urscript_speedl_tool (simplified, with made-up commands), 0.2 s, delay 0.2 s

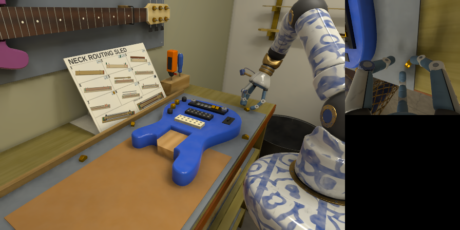R 344 412 936, -42 89 -20, 81 47 36, 39, tips 0 -27 146, 24 14 147, -24 14 147. Base. Camera 459, 1 45 89, 100 -3 0

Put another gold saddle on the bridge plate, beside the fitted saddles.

speedl(in_tool([0.001, 0.011, 0.020, 0.00, 0.00, 0.00]), a=5)
rq_move(185)
set_thumb([0.000, 0.000, 0.000])
set_index([0.000, 0.000, 0.000])
set_middle([0.000, 0.000, 0.000])
set_base([0.000, 0.000, 0.00])
